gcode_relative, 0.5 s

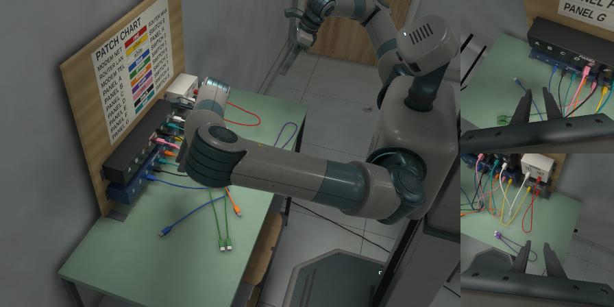R 471 -347 259, 36 10 -93, 25 -97 -1, 34. L 639 164 184, 32 20 -92, 54 -84 1, 29. Base. Camera 211 977 1054, 24 -70 -67, -94 -34 2

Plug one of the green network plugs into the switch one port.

T2 G91 G1 X-69.1 Y26.7 Z-23.2 A-1.5 B1.7 C39.9 S32.8
